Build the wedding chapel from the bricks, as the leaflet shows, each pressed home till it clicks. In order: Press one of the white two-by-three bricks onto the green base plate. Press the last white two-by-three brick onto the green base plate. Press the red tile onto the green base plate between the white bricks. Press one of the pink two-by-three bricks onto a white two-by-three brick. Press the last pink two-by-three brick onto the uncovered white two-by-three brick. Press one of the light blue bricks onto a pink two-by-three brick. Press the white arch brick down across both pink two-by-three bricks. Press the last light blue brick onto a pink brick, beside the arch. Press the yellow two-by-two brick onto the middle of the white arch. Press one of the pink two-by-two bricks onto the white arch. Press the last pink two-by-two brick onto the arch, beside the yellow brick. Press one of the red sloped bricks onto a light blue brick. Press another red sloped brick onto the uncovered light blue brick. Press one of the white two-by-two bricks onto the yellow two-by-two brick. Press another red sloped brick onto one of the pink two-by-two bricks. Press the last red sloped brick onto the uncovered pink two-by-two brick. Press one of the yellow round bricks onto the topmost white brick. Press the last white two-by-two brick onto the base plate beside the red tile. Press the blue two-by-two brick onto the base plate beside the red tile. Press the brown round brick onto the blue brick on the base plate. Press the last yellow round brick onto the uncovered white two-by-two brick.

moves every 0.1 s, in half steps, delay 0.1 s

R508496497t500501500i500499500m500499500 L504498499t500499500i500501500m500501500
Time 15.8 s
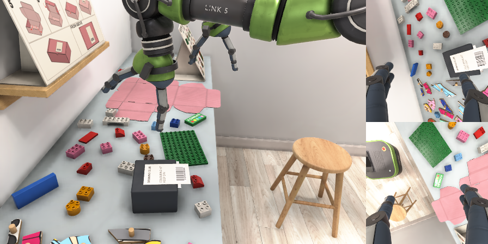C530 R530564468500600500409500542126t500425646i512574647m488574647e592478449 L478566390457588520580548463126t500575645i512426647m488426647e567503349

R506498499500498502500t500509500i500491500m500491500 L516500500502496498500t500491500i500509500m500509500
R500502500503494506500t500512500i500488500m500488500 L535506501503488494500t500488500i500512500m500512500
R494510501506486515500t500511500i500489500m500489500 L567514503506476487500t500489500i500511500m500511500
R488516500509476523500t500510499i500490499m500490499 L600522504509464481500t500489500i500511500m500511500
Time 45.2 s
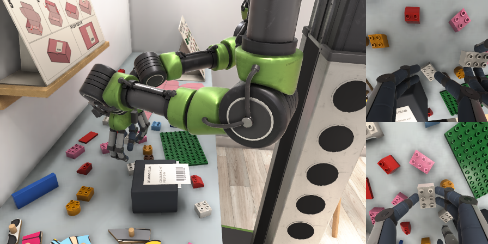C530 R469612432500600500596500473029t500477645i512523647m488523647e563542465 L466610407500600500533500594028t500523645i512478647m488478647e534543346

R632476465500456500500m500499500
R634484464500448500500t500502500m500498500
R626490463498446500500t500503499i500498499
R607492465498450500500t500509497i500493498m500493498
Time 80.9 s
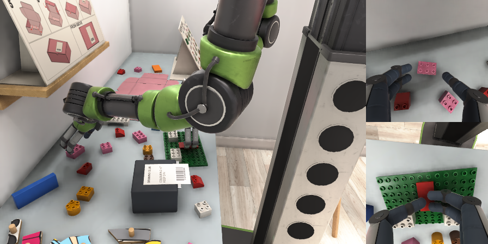C530 R512625437500600503510503401005t500489629i512510630m488510630e567539478 L427615424452585522541500591060t500539646i512462646m488461647e518542355

R500522500
R502528500
R502532500m500501501
R502536500t500498503
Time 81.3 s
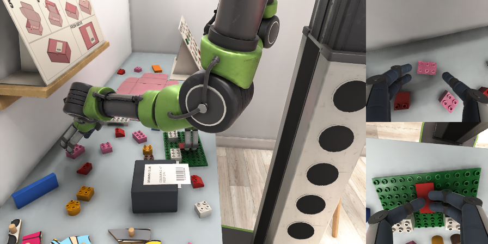C530 R512626437499600503510503401005t500489627i512511629m488510629e567539478 L427615424452585522541500591060t500539646i512462646m488461647e518542355

R502530500t500492504i500507503m500507503
R502516502t500491505i500509504m500509504
R502494502t500490506i500510504m500510504
R502466502t500489507i500511505m500511505
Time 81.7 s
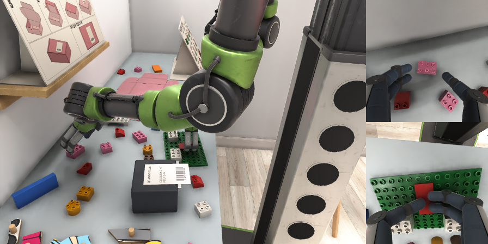C530 R512627437499600503510503401005t500488625i512511627m488511627e567540478 L427615424452585522541500591060t500539646i512462646m488461647e518543355

R502440502t500489507i500510505m500510505
R502418500t500495503i500501501m500502501
R502418498t500502499i500497499m500497499
R502430498t500505497i500495498
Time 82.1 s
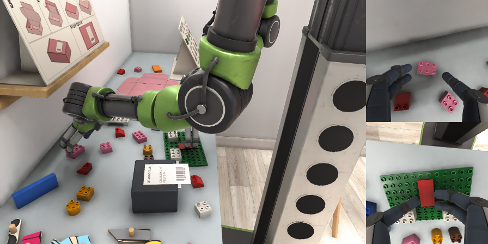C530 R512618437500600503510503401026t500478633i512520632m488520632e569539480 L427615424452585522541500591060t500539646i512462646m488461647e518543355

R502452500m500496499
R500472500m500498499
hold
hold
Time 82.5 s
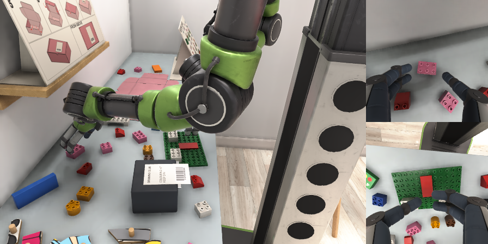C530 R512610437499600503510503401017t500482630i512516631m488516631e570538481 L427615424452585522541500591060t500539646i512462646m488461647e518542355

hold
hold
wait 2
L498512500500502500500
L492524501
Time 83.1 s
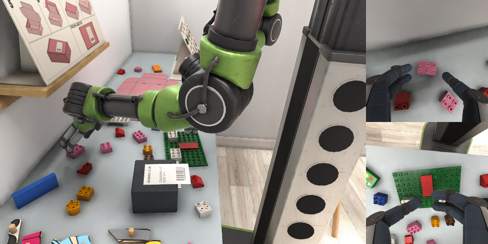C530 R512610437500600503510503401017t500482630i512516631m488516630e570538481 L427615424452585522542500591060t500539646i512462646m488461647e518542355

L488534503
L483536507500502502500
L485536507
L485532507
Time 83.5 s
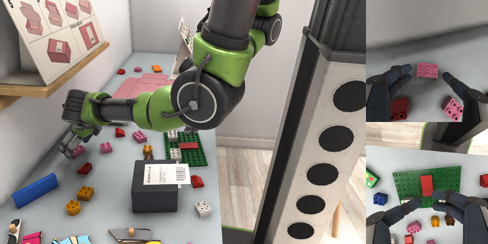C530 R512610437500600503510503401017t500482630i512516631m488516630e570538481 L424621425452585522543500591060t500539646i512462646m488461647e514542358

L492524503
hold
hold
Lt500496500i500504500m500504500
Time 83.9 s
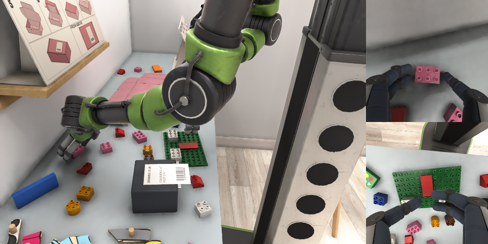C530 R512610437499600503510503401017t500482630i512516631m488516630e570538481 L423623426451585522543501590060t500539646i512462646m488462647e512541359

Lt500495500i500505500m500505500
L502502498502500498500t500495500
Lt500495500i500505500m500505500
Lt500495500i500504500m500505500
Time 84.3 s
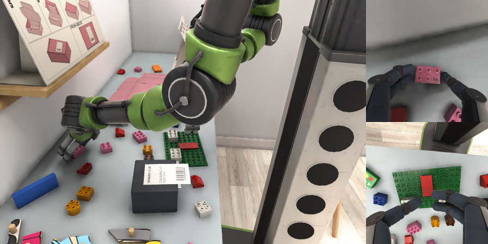C530 R512610437500600503510503401017t500482630i512516631m488516630e570538481 L423623425452585522542501591052t500534646i512467646m488463647e511541359

hold
Lt500497499m500503500
Lt500492498i500506499m500508499
Lt500486496i500511498m500513498
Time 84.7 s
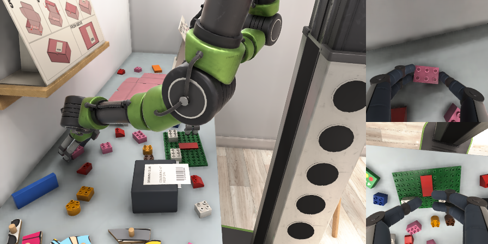C530 R512610437500600503510503401017t500482630i512516631m488516630e570538481 L423623425452585522542500591046t500530645i512469646m488464646e511541359

Lt500486496i500513497m500514498
L504502500t500488497i500514497m500509499
Lt500491498i500510498m500507499
Lt500493499i500509499m500506500
Lt500494499i500508499m500505500
Lt500495499i500507499m500504500
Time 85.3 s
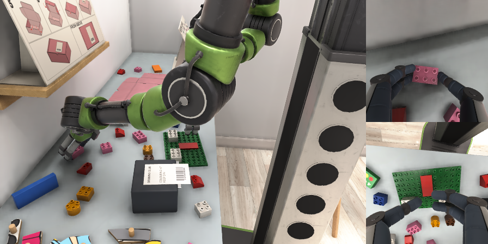C530 R512610437500600503510503401017t500482630i512516631m488516630e570538481 L423623426452585522542500591043t500528645i512469646m488467646e511541359

Lt500495499
Lt500496500i500506499m500503500
L506496497t500497500
L512482495m500502500
L529468490
L549458486t500497499i500505499m500501500
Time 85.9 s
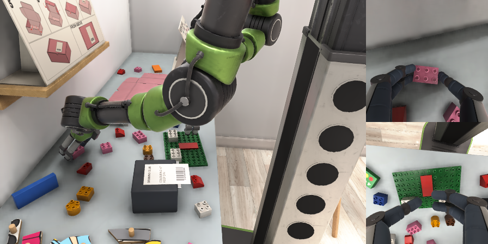C530 R512610437500600503510503401017t500482630i512516631m488516630e570538481 L424622425452585522543500590043t500529645i512470646m488467647e514542358

R504498498 L574462482t500498500i500503500
L594476480t500499500i500502500m500501500
L606488479m500500499
L610496480
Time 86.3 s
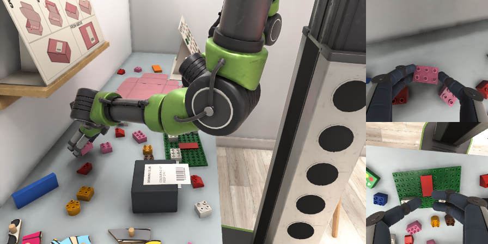C530 R512610437500600503510503401017t500482630i512516631m488516630e570538481 L435617423452585523543500590044t500530645i512470647m488467647e527543351

L608502479
L604506481
L584514485m500502500
L555524491t500497499i500503499
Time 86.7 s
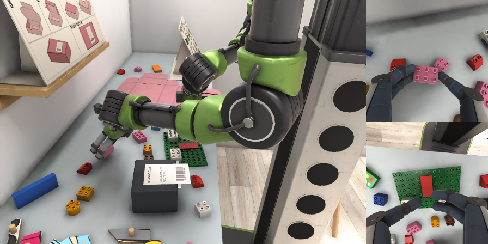C530 R512610437500600503510503401017t500482630i512516631m488516630e570538481 L452618420452585522543500591044t500530645i512470647m488466646e539542342

L527532494i500504499m500503500
R500500500 L510536497m500502500
L502528498t500499500i500502500m500501500
Lt500500501i500499500m500499500
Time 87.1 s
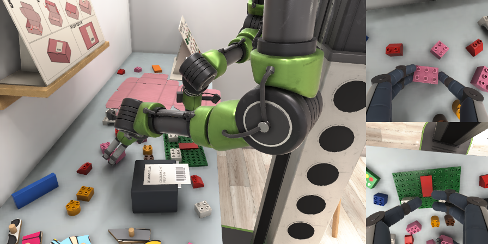C530 R512610437500600503510503401017t500482630i512516631m488516630e570538481 L457623419452585523543500591043t500529645i512471646m488467646e539542341

Lt500502500i500498500m500498500
Lt500503500i500496501m500496500
Lt500504500i500495501m500495500
Lt500508500i500492500m500492500
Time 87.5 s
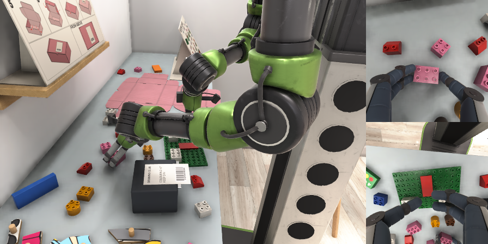C530 R512610437499600503510503401017t500482630i512516631m488516630e570538481 L457624419452585523543500590048t500532646i512468647m488466646e539542341

Li500494500m500490501
Lm500489501
Li500499500m500490501
Lm500491501
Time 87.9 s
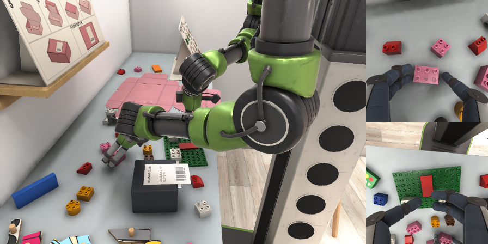C530 R512610437499600503510503401017t500482630i512516631m488516630e570538481 L457624419452585523543500591061t500539646i512462647m488460646e539542341

Lm500492501
hold
hold
L500502500497500492500
L498502502492500481500
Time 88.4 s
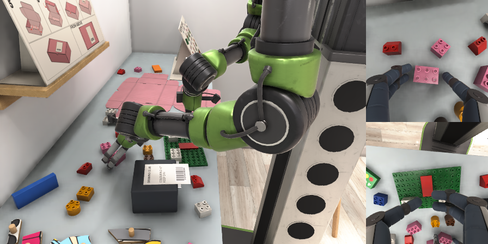C530 R512610437499600503510503401017t500482630i512516631m488516630e570538481 L457623419452585522543500590063t500539646i512462647m488456647e539542342

L496498502483500464500m500496500
L494496501478500450500
L492494501473500441500m500499500
L492492501471500439500m500501500
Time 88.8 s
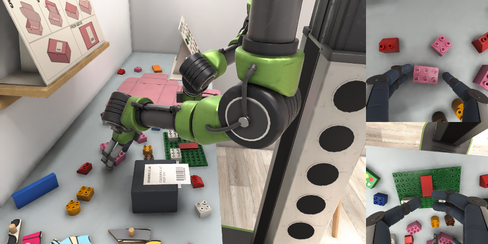C530 R512610437499600503510503401017t500482630i512516631m488516630e570538481 L457624419473595513543500590065t500539646i512462647m488453647e531543348

L494492501475500448500m500506500
L494492499479500460500m500508500
L498494500488500475500m500507500
L500496498493500487500
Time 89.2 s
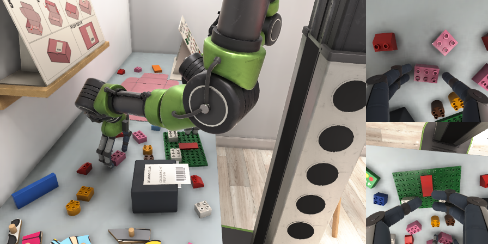C530 R512610437500600503510503401017t500482630i512516631m488516630e570538481 L456623419498600501543500590061t500539646i512462647m488460647e519542356

hold
hold
hold
L500506498500502500500
L500510496500504500500
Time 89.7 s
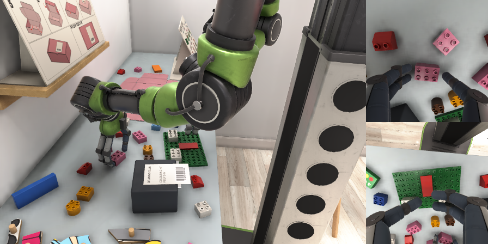C530 R512610437500600503510503401017t500482630i512516631m488516630e570538481 L456623419500600500543500590060t500539646i512462647m488461647e517542357

L500510496t500495500i500505500m500505500
hold
Lt500495500i500505500m500505500
Lt500495500i500505500m500505500
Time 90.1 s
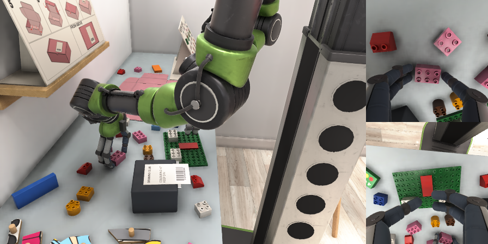C530 R512610437500600503510503401017t500482630i512516631m488516630e570538481 L456624419500600500544500590053t500536646i512466647m488465647e517542357

Lt500497499i500502499m500502499
Lt500489497i500509498m500508498
Lt500497500i500503500m500502500
Lt500493499i500506499m500506499
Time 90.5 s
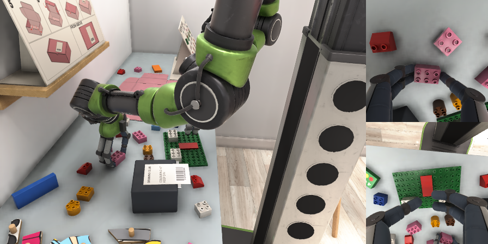C530 R512610437500600503510503401017t500482630i512516631m488516630e570538481 L456624419500600500544500590044t500530644i512469646m488469646e517542357

Lt500489498i500509499m500509499
Lt500490497i500509498
Lt500491498m500508499
Lt500493499i500507499m500506499
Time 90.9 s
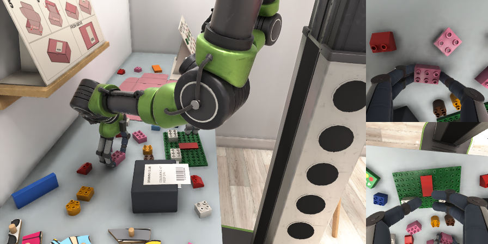C530 R512610437500600503510503401017t500482630i512516631m488516630e570538481 L456624419500600500544500590043t500530645i512470646m488470646e517542357

Lt500494499i500506499m500505499
Lt500495499i500505499
Lm500504499
Lt500495499i500504499
hold
Rt500494506i500506506m500506506
Rt500475516i500524516m500524516 Lt500496500
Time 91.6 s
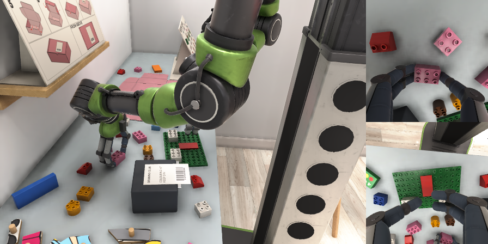C530 R512610437500600503510503401017t500482630i512516631m488516631e570538481 L456624419500600500544500590044t500531645i512470646m488470646e517542357

Rt500455517i500539517m500539517
Rt500454510i500546510m500546510
hold
Rt500483498i500518499m500518499
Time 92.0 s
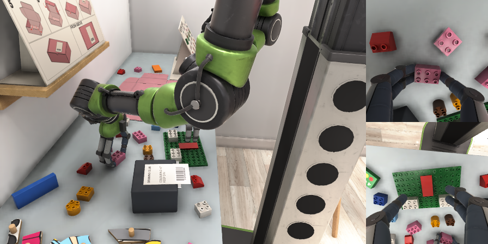C530 R512610437500600503510503401105t500437648i512559649m488559649e570538481 L456624419500600500544500590044t500531646i512470646m488470646e517542357

Rt500492498i500511498m500511498
hold
R498498500500498502500t500503499i500497499m500497499 L502496500
R484496505500492500500t500512500i500489500m500489500 L502482498
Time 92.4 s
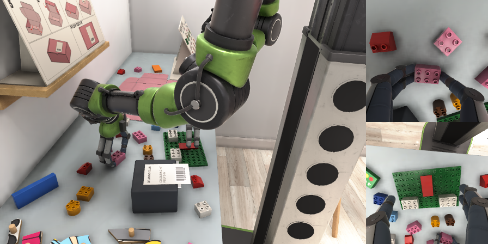C530 R512610437500600503510503401126t500426646i512573647m488573647e570538481 L456624419500600500544500590044t500531646i512470646m488470646e517542357

R465494513498484500500t500512500i500489500m500489500 L504460498t500495499m500503500
R432488524498474500500t500511500i500489500m500489500 L512432495500496500500i500503500
R403486536498464500500t500511499i500490499m500490499 L531412491500490500500
R378486541500456500500t500511500i500490500m500489500 L566414482500478500500
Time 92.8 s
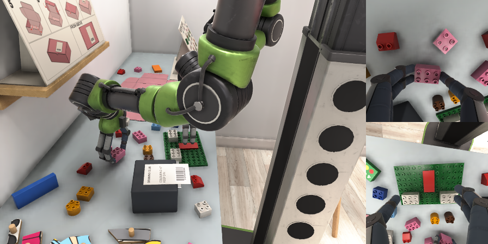C530 R505609439500600502520502402103t500440646i512559647m488559647e572539477 L457618418500600500543500590044t500531645i512470646m488469647e520543355

R364488544500452500500t500511500i500489500m500489500 L603426473500466500500
R358492540500452500500t500512500i500488500m500488500 L630446477500456500500t500496499
R364496536500454502500t500512500i500489500m500489500 L646462489500450500500
R387498530500462502500t500501500i500499500m500499500 L648480507502448500500t500497499
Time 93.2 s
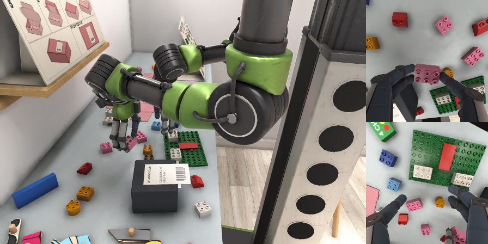C530 R484608445501600500544500410075t500454646i512546647m488546647e567541466 L473606415500600499526501597044t500531645i512469647m488469647e537542342

R414500523500472502500t500509499i500493499m500493499 L645494523502450500500
R449508514500482502500t500503500i500497500m500497500 L630502531502454500500
R475514506t500504500i500495500m500495500 L616504532502460500500t500495499i500504499
R492518503t500508499i500493500m500493500 L590504528502468498500i500505499m500504499
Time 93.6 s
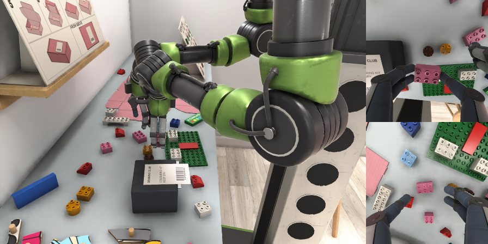C530 R471608449501600500557500418062t500461645i512540646m488540646e561542462 L495605418499600499499501600044t500531645i512470647m488469647e541539328

R498516500t500517497i500487498m500487498 L569502520502476498500
R500512500t500499500i500499500m500499500 L541500514
R502508500i500504500m500504500 L522500506
Rm500507501
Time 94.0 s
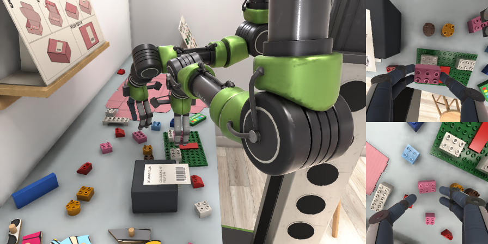C530 R470610449500600500558500419043t500471644i512532646m488531646e561542462 L505605421500600500487500599044t500531645i512470647m488470646e538539324

hold
hold
hold
R502516500500502500500 L499498488
R502534500 L496498480
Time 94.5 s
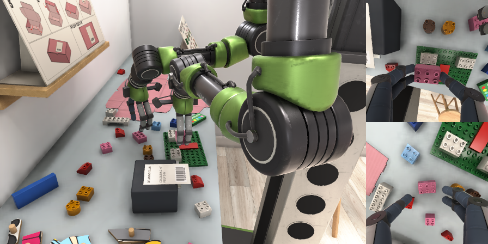C530 R470611449500600500558500418060t500461645i512538646m488538647e561542462 L506606422500600500486500599044t500531645i512470647m488470646e537539324

R502550500 L496498480
R502554500
R500552498
R500546500
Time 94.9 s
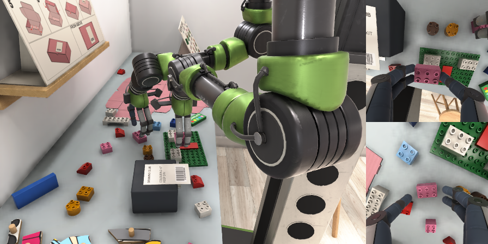C530 R470619449500600500557500418060t500461645i512538646m488538647e559543461 L505605419500600500486500599044t500531645i512470647m488470646e539538322

R500530500
R502516500
hold
Rt500504500i500496500m500496500
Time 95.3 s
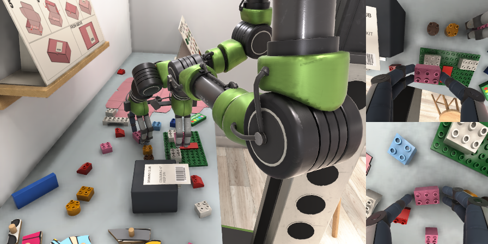C530 R470624449500600500557500418060t500461645i512538646m488538647e558543461 L505605419500600500486500599044t500531645i512470647m488470646e539538322

Rt500505500i500495500m500495500
Rt500505500m500495500
Rt500505500i500495500m500495500
Rt500504500i500495500m500496500
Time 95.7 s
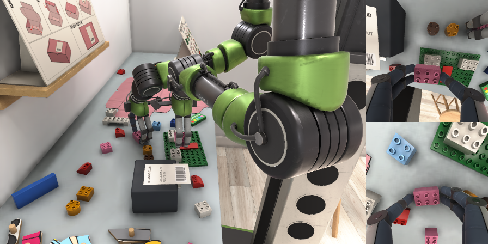C530 R470624449500600500557500418051t500466645i512534646m488534647e558543461 L505605419500600500486500599044t500531645i512470647m488470646e539538322

Rt500506499m500495499
Rt500502500m500498500
Rt500503500m500497500
Rt500507498i500495499m500494499
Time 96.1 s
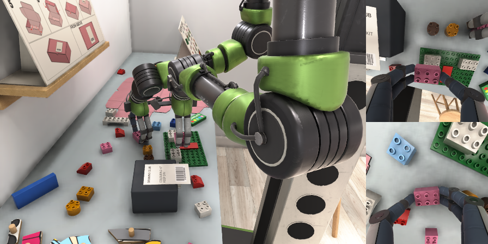C530 R470624449500600500557500418045t500468645i512531646m488531647e558543461 L505605419500600500486500599044t500531645i512470647m488470646e539538322

Rt500510498i500493499m500492499
Rt500508498i500494499m500493499
Ri500493499
Rt500506499i500495499m500494499
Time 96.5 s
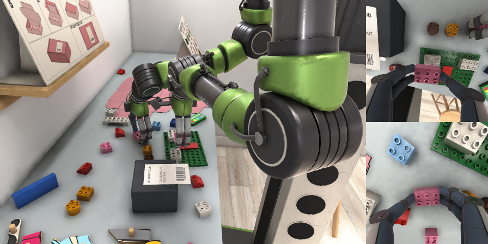C530 R470624449500600500557500418044t500470645i512530646m488530647e558543461 L505605419500600500486500599044t500531645i512470647m488470646e539538322

Rt500505499m500495499
Rt500504500i500496500m500496499
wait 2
R502486500t500504499i500497499 L495500506
R500472500i500498499m500497499 L491500513500502500500t500492499i500507499m500506499
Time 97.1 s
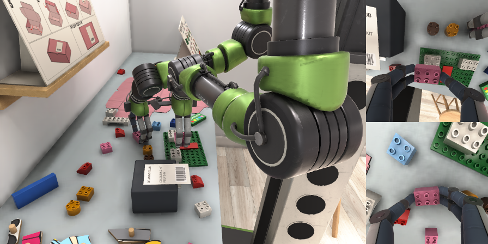C530 R470623449500600500557500418044t500469646i512530647m488530647e558543461 L505605419500600500486500599044t500531645i512470647m488470646e539538322

R502452500t500503499 L484500519500504500500t500483496i500514497m500513497
R500440500i500498500m500498500 L484502519500506500500t500473491i500522494m500521494
R502438500t500505500i500496500m500496500 L489510513t500471489i500523493m500523493
R500446500t500506499i500495499m500495499 L495516508t500472490i500523493
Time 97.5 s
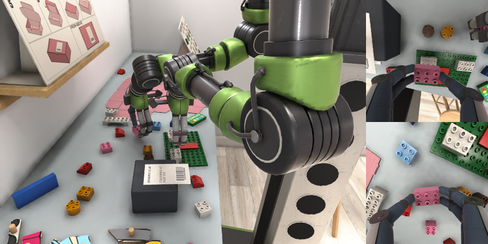C530 R470615449500600500557500418044t500469645i512531647m488531647e560542462 L502606422500600500488500599041t500529645i512470646m488470646e538539326

R502466500t500506499m500494499 L500518504t500474490
R502482500t500505499i500496499m500495499 L500516500t500475491
Rt500504499m500496499 L502510500i500522494m500522494
Ri500497500m500497500 L502508500
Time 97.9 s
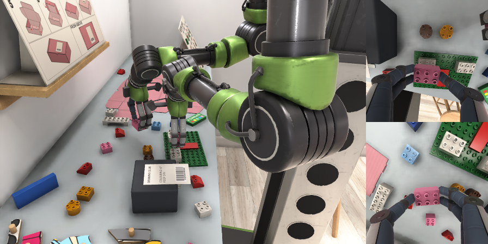C530 R470611449500600500557500418044t500469645i512530646m488530647e561542462 L502609422500600500489500599041t500529645i512470646m488470646e538539327

Rt500503500 L502504500
Lt500476492
Rt500503499
Ri500498499m500497499
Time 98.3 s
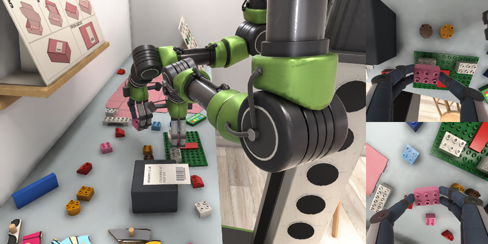C530 R470611449500600500557500418044t500469646i512530647m488530647e561542462 L502609422500600500489500599041t500529645i512470646m488470646e538540327

Rt500503499m500498499
hold
Rt500504499i500497499m500496499
Rt500506499i500495499m500495499
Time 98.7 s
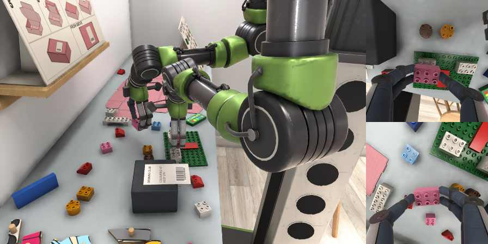C530 R470611449500600500557500418043t500470645i512530646m488530646e561542462 L502609422500600500489500599041t500529645i512470646m488470646e538540327

Rt500508499i500494499m500494499
hold
Rt500507499
Rt500506499
Rt500505499i500495500m500495499
Ri500496500
Rt500504499
Rm500496499
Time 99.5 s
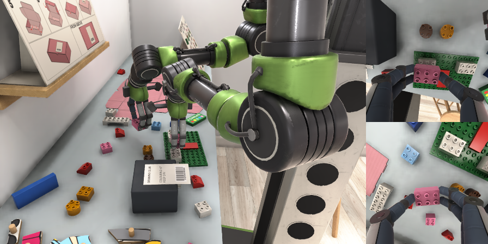C530 R470611449500600500557500418044t500470645i512531647m488530646e561542462 L502609422500600500489500599041t500529645i512470646m488470646e538539327

Rt500503499 L502502500
Rm500497500 L500514500498498500500
Rt500504500 L500528500496498500500
Rt500506499m500496499 L500536500
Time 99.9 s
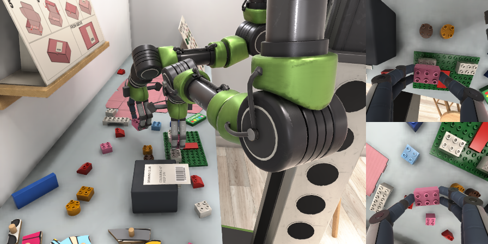C530 R470611449500600500557500418044t500469645i512530647m488530647e561542462 L502611422500600499488501599041t500529645i512470646m488470646e538540327

Rm500495499 L502536500
Rm500496499 L502530500
Rt500505499 L502526500
Rt500504499 L500526500
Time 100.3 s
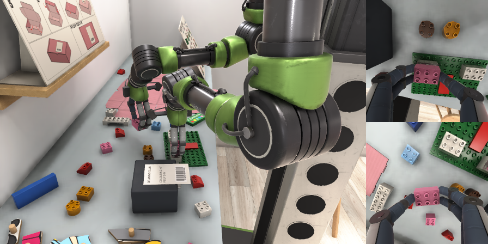C530 R470611449500600500557500418044t500469645i512530647m488530646e561542462 L502616422501600498488502599041t500529645i512470646m488470646e537540329

Ri500497499 L500528500
Rm500497500 L500530500
L502534498
R500500500t500505499i500496499m500496499 L502524498498500500500t500476491i500522494m500521494
